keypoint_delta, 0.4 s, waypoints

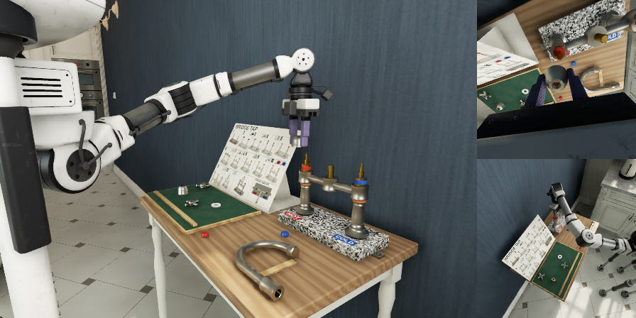R 174 122 828, -1 100 -2, 44 -1 -90, 38. Base. Camera 372, 0 20 98, 100 1 0

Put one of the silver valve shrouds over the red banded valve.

R524494499519499467485500535 B500500500
